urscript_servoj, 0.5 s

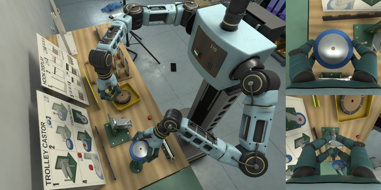R joints 94 18 -93 70 97 -86 -131, 553 -55 1004, 0 8 -100, -100 -4 0, 8, tips 18 -11 131, 19 14 131, -19 6 128, -19 -6 128. L joints 23 46 -37 123 27 -85 138, 500 206 915, 55 0 -84, 0 -100 -1, 88, tips 19 52 132, 19 -52 132, -19 -52 132, -19 50 132. Torso joints 721. Base. Camera 596 440 1672, -23 -54 -81, -93 38 1
servoj([1.6396, 0.3174, -1.6269, 1.2192, 1.6970, -1.4956, -2.2843]) # right
rq_move(236) # right
set_thumb([0.018, -0.011, 0.131]) # right
set_index([0.019, 0.014, 0.131]) # right
set_middle([-0.019, 0.006, 0.128]) # right
set_ring([-0.019, -0.006, 0.128]) # right
servoj([0.4070, 0.7962, -0.6460, 2.1490, 0.4753, -1.4777, 2.4071]) # left
rq_move(54) # left
set_thumb([0.019, 0.052, 0.132]) # left
set_index([0.019, -0.052, 0.132]) # left
set_middle([-0.019, -0.052, 0.132]) # left
set_ring([-0.019, 0.050, 0.132]) # left
set_torso([0.721])
set_base([0.000, 0.000, 0.0000])

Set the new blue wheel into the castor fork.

servoj([1.6380, 0.3149, -1.6275, 1.2145, 1.6962, -1.4943, -2.2865]) # right
rq_move(255) # right
set_thumb([0.018, -0.004, 0.128]) # right
set_index([0.020, 0.002, 0.126]) # right
set_middle([-0.019, 0.001, 0.125]) # right
set_ring([-0.019, -0.001, 0.126]) # right
servoj([0.3319, 0.6111, -0.9020, 2.2877, 0.1566, -1.6573, 2.6168]) # left
rq_move(89) # left
set_thumb([0.018, 0.029, 0.132]) # left
set_index([0.019, -0.016, 0.130]) # left
set_middle([-0.019, -0.018, 0.131]) # left
set_ring([-0.019, 0.018, 0.131]) # left
set_base([0.000, 0.000, -0.0001])
